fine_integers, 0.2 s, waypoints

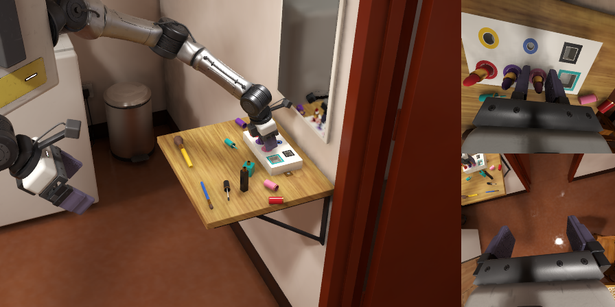R 505 -226 1319, 38 56 -74, 80 -59 -4, 94. L 454 621 897, 17 23 -96, 81 -58 0, 30. Base. Camera 1188 -824 2016, -42 69 -58, 85 52 1
50519,-22636,131919,-23597,-11669,-8933,9400,45402,62079,89660,-26596,-13641,-3897,2958,0,0,0

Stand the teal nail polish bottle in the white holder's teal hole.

50523,-22614,131916,-23593,-11671,-8932,9400,44838,61140,93161,-25870,-15445,-4041,2958,5,-1,-2
